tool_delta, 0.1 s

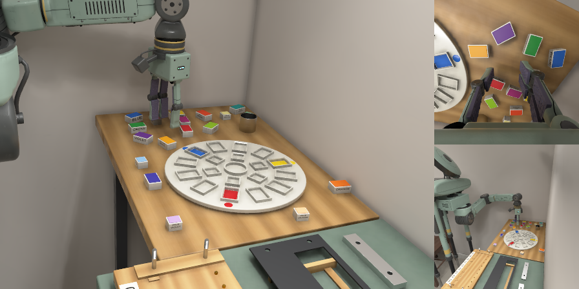R -80 392 956, 0 100 0, -66 0 75, 48. Camera 438, 4 43 90, 100 -8 0

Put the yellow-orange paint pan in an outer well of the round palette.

R501499494500500497488
